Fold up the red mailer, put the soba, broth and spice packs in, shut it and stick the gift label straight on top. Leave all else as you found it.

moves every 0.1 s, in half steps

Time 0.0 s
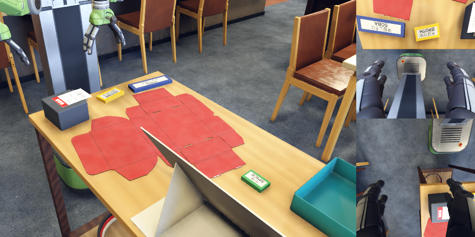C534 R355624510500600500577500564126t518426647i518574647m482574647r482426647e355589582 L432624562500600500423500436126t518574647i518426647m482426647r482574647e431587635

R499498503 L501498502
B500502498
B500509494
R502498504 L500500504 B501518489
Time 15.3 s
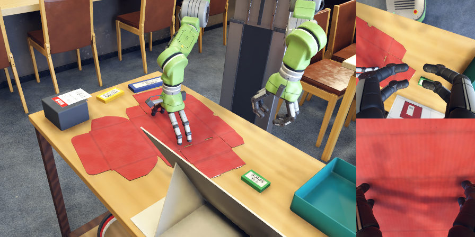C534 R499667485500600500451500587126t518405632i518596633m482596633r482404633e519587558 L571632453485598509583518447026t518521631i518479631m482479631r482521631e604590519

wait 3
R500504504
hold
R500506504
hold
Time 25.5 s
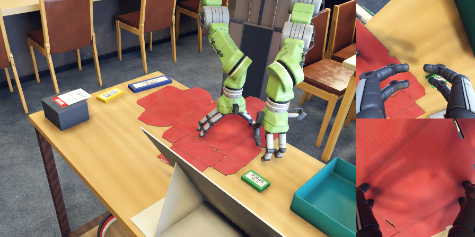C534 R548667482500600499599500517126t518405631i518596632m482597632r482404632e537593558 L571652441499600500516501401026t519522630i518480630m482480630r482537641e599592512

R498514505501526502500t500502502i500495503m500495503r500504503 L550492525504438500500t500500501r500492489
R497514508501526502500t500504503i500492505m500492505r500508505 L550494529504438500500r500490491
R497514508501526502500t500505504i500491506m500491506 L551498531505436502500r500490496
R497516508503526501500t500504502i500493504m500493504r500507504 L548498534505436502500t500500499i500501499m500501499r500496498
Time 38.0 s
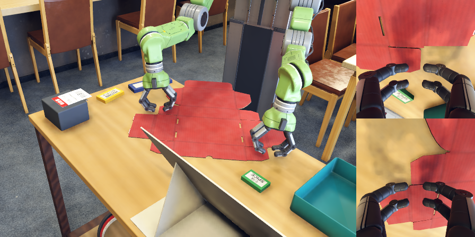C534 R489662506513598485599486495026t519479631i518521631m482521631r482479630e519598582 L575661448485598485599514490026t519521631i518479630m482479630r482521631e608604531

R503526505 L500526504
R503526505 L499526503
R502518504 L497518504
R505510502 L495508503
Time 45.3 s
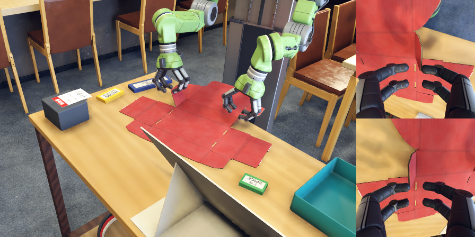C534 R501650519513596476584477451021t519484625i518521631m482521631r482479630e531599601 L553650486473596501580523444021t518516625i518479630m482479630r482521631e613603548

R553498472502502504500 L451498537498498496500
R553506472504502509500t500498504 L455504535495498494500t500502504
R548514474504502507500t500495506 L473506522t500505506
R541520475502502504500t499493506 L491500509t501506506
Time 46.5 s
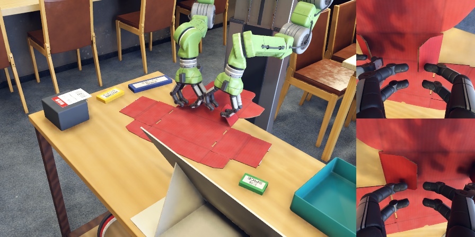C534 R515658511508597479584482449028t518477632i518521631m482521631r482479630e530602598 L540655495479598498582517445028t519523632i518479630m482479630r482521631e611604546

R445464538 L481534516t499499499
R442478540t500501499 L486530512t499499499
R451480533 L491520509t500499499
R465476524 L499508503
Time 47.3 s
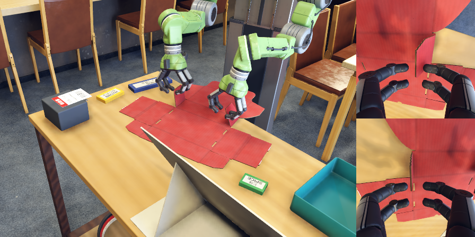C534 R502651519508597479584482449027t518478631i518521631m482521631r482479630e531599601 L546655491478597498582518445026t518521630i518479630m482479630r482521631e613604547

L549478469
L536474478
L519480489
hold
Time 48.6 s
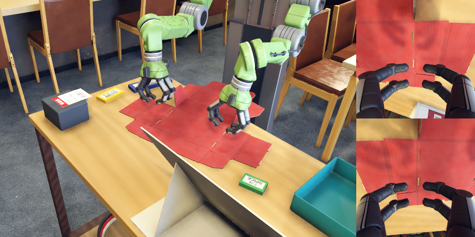C534 R483650498507598480584483449027t518478631i518521631m482521631r482479630e517596578 L540650461479598498582516445026t518521630i518479630m482479630r482521631e598599526

R398516445499502507500 L492514384495500498500
R406524454 L496524397493500499500
R442542473 L500540436
R475550490 L502550472
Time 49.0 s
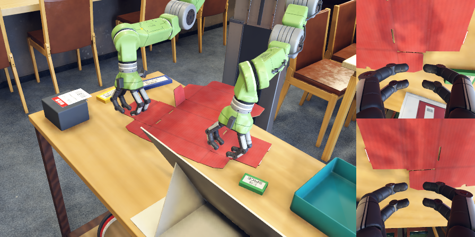C534 R464656488505598480584485448027t518478631i518521631m482521631r482479630e505591564 L539656440480598496582514444026t518521630i518479630m482479630r482521631e591594510

R496536502 L505536496
L504512503
R503500505499500503500
hold
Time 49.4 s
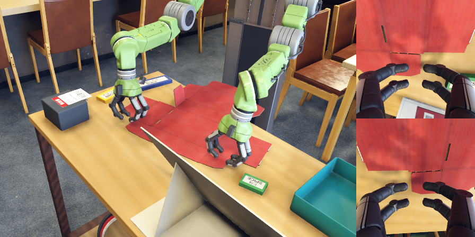C534 R464661488504598480584486448027t518478631i518521631m482521631r482479630e505592564 L539661439480598495582514444026t518521630i518479630m482479630r482521631e591594509

R500502500 L501502502
R500514500 L501514502
R502526504 L500526504
R503526505 L501526506500498500500
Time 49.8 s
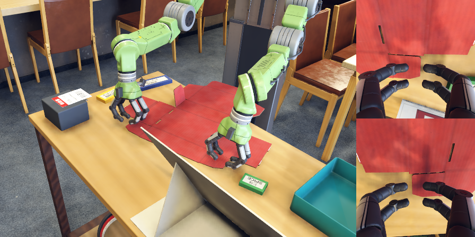C534 R463664488504598480585486448027t518478631i518521631m482521631r482479630e505593564 L539664440480598495582514444026t518521630i518479630m482479630r482521631e591595509

R502518504 L501518506499498498500
R508508498503500505500 L495508507496498495500
R514502493504502509500 L489502510494498492500
R516500492504502507500 L487500511t500500501
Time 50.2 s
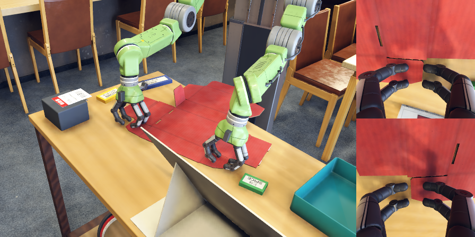C534 R465666487500598481585490448027t518479630i518521631m482521631r482479630e506593563 L538666441483598492583510445026t518521630i518479630m482479630r482521631e590595511

R511500495501500502500t501500500 L491498509
R507496496493498490500 L495496504506502508500t500500501
R504492500489496481500 L497494504511504517500
R504490503491498487500t500504499 L499490503509502513500
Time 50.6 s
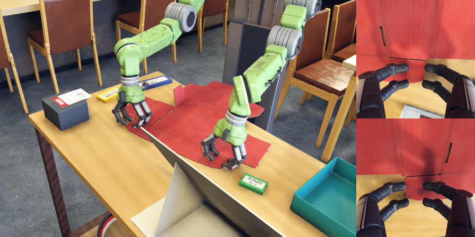C534 R466666487506597478585484449030t519475631i518521631m482521631r482479630e505593564 L537666442479598495582515445029t518524632i518479630m482479630r482521631e590595510

R503486501t500505499 L500488504504500507500t500496499
R506478499t500506499 L498478505
R509468496t500506498 L495470507t500494498
R516462492499500498500 L486460512t500494497
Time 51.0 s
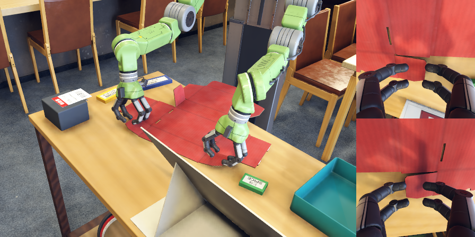C534 R466662486507597477584482450030t519475632i518521631m482521631r482479630e505593565 L536662442476597497581518445030t518525633i518479630m482479630r482521631e591595510

R525458488t499507497 L477458518t500493496
R535460481t499509496 L467460523t500491496
R543466474 L460468528503500501500
R550478471t500509498 L454478534t500490498
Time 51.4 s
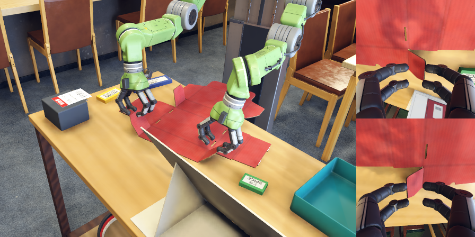C534 R472652483507597477585482450026t518479628i518521631m482521631r482479630e507591563 L531652445476597496581518444027t518522628i518479630m482479630r482521631e589593511

R550492471t500506500 L452492534
R551500473 L451500535
R551506473t500498504 L454504534t500502504
R548512474500500500500t500494506 L474506524t500505506
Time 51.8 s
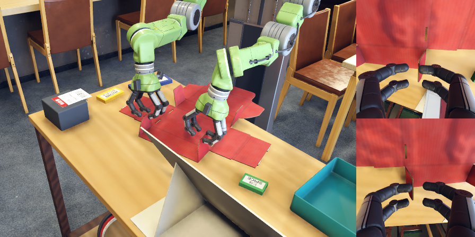C534 R482651477508597478584481450020t518486627i518521631m482521631r482479630e511591560 L521650452476597497581518445017t518512625i518479630m482479630r482521631e585593513

R541514475499500503500t500494505 L492504511t500508507
R537524480t500495503 Lt500506504
R531534485t500496502 Lt500505503
R522534489 Lt500503501
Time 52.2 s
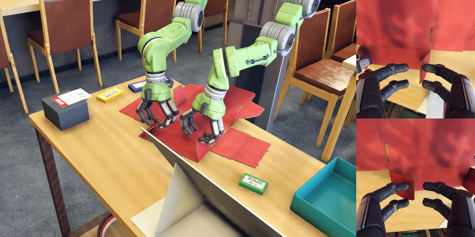C534 R489656472507597478585483450026t518479632i518521631m482521631r482479630e514591558 L520651453476597497581519445026t518521632i518479630m482479630r482521631e585593514

R516530492 L497500504t500502500
R511520495 L484508512499500498500
R503506501 L470516521498500496500t500500499
R483482515t501499499 L469526522t500499499
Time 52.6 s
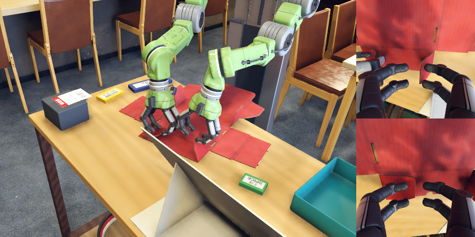C534 R492661470507597478585482450027t518478632i518521631m482521631r482479630e514592557 L516653455477597497581517445028t518523632i518479630m482479630r482521631e583593514

R460460528 L474534519
R447464537t500500499 L479534517t500499499
R442478540 L486530512t500499499
R450478534t499501499 L491520509t500499499
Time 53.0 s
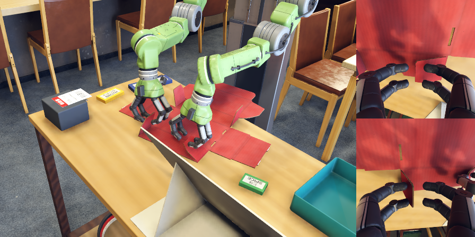C534 R481654477507597477585482450028t519478631i518521631m482521631r482479630e511592561 L511660458478597497582517445027t518522631i518479630m482479630r482521631e580593514

R464472522 L499506503t500499500
R484480512 L522480489
L544460476
L558464467
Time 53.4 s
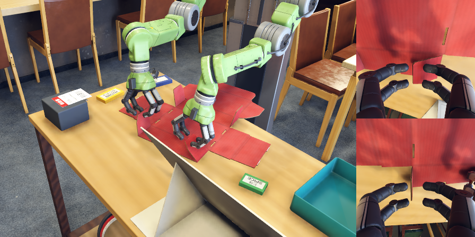C534 R476651480507597477585482450027t518478630i518521631m482521631r482479630e509591562 L515657456477597496582517445026t518521630i518479630m482479630r482521631e582594515

L560478464
L551478468
L535472476
L519480489
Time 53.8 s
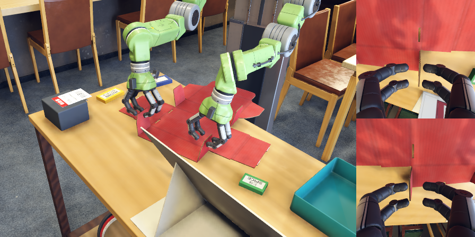C534 R477651480507597477585482450027t518478630i518521631m482521631r482479630e509591562 L525651449477597496581517445026t518521631i518479630m482479630r482521631e587594513

hold
hold
hold
hold
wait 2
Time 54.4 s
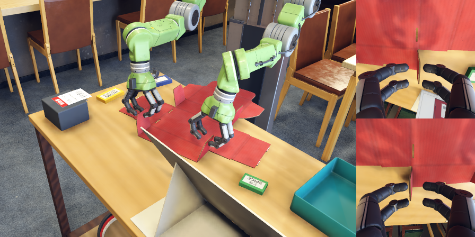C534 R476651480507597477585482450027t518478630i518521631m482521631r482479630e509591562 L526651448477597497582517445026t518521631i518479630m482479630r482521631e587593512

R503498501
hold
hold
hold
R513474514503502501500t500495500i500506500m500506500r500494500 L504502505502500499500
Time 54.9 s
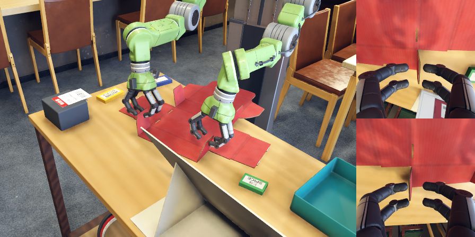C534 R477650480507597478585482449027t518478630i518521631m482521631r482479630e509591562 L526651448477597497582517445026t518521631i518479630m482479630r482521631e587593512

R530454525507502501500t500494500 L508508507504500498500
R554468542511502504500 L510510511505500497500
R575498557515502504500i500503500m500503500r500497500 L510510511505502496500
R584522559517502503500 L509510509505502496500
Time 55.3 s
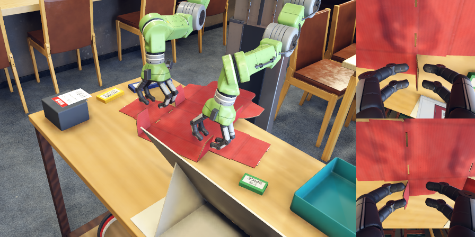C534 R487646488504599484584488447039t518473630i518527631m482527631r482473630e516593569 L528653450480598500582517445026t518521631i518479630m482479630r482521631e587593512

R585536552517502503500 L508510507505502497500
R584550544517502503500 L508508507505500497500
R580562536515502504500 L507508505505500497500
R570566530512500503500 L505506506
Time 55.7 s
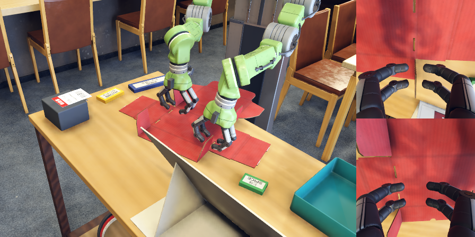C534 R506658499501600497583498445040t518472630i518528631m482528631r482472630e524598575 L529656451482598504582517445026t518521631i518479630m482479630r482521631e587593511

R557568526510500502500 L505506506502500499500
R536560518 L503502505501500497500
R516548510 L501500502
R504526505
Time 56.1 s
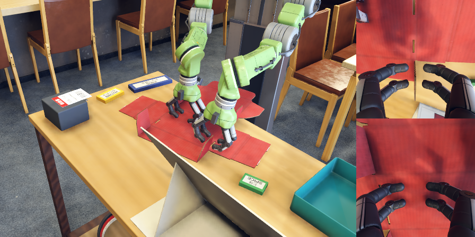C534 R513667501500600499583500445039t518472629i518527629m482527629r482472629e526601578 L530656452483598505582517445026t518521631i518479630m482479630r482521631e586593511

hold
R502520508
Rt501500502i500501502m500501502r500501502
hold
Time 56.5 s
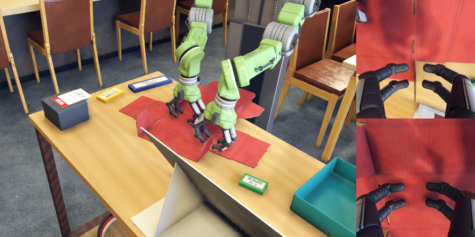C534 R513667501500600499583500445039t518472629i518527629m482527629r482472629e526601577 L530656452483598505582517445026t518521631i518479630m482479630r482521631e586593511

R502520508t501500503i500502503r500501503
Rm500502503 Lm500506502r500494502
Rt500500503i500502503 Lm500508498r500491498
Lm500511494r500489494
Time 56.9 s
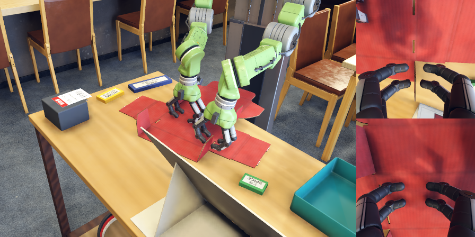C534 R513667501500600499583500445038t519473630i518527630m482527630r482472630e526601577 L530656452483598505582517445026t518521631i518479630m482485630r482515630e586593511

Ri500503503 Lm500511494r500489494
Rm500503502 Lm500510494r500490494
Ri500503503 Lm500509494r500491494
Lm500509493r500491493
Rt499499503r500500503
hold
Rt499498503i500504504
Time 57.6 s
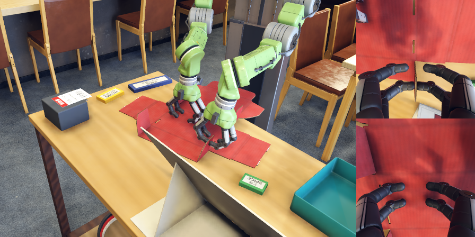C534 R513667501500600499583500445038t518473631i518527630m482527631r482472631e526601577 L530656452483598505582517445026t518521631i518479630m482492625r482508625e586593511

hold
Rm500504503
Rm500504502
hold
Rt500497502i500505503m500504502
L499498498
Rt501497502
Rt501496502
Ri500506503m500505502r500499502
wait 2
Ri500506504 L504496503
L507496510502500499500
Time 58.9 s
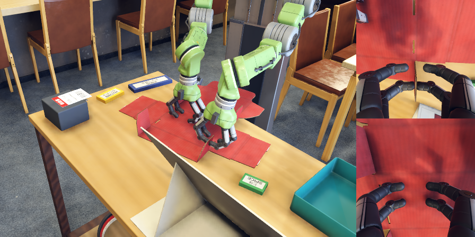C534 R513667501500600499583500445039t519472630i518527630m482527630r482472630e526601577 L530656452483598505582517445026t518521631i518479630m482492625r482508626e586593511

Rt500496503i500507504 L511494517504500498500
L515492526505500497500
Rt499496503r500499503 L519494533505500497500
L520498537507500496500
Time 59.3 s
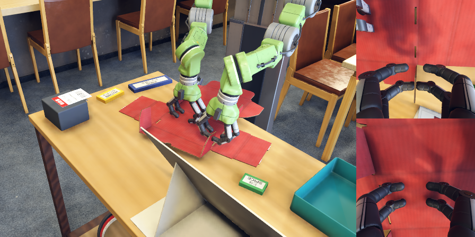C534 R513667501500600499583500445039t519472630i518527630m482528630r482473630e526601577 L533654457484598507582517446026t518521631i518479630m482492625r482508626e589594514

Ri500507504 L521504539506500495500
Ri500507504 L519510540506500495500
L519518540507500496500
Ri500508504 L518524538509500496500
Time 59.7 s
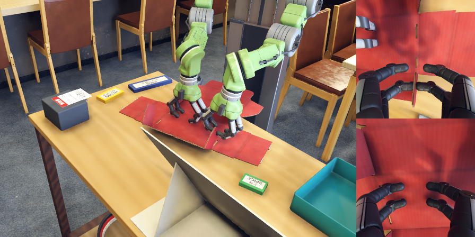C534 R513667501500600499583500445039t518472631i518527630m482529630r482473630e526601577 L537655464486599511583517446026t518521631i518479630m482492624r482508624e592596519

Rr500497503 L517528534508500494500
L515532531506500495500
Rt500497503m500503503 L512534525507502496500
Rm500502503r500496503 L510534520507502496500
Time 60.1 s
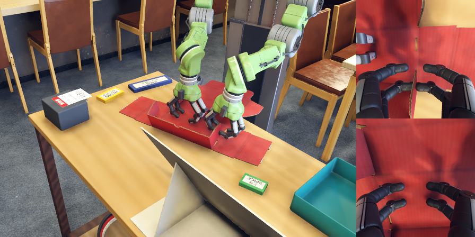C534 R513667501500600499583500445039t518472631i518528630m482529631r482473631e526601577 L540659470489598514583517447026t518521631i518479630m482491624r482508623e594598522

L506528513
L504522509505500497500r500492497
Rm500502502 L502516504
Rt501497502r500496502
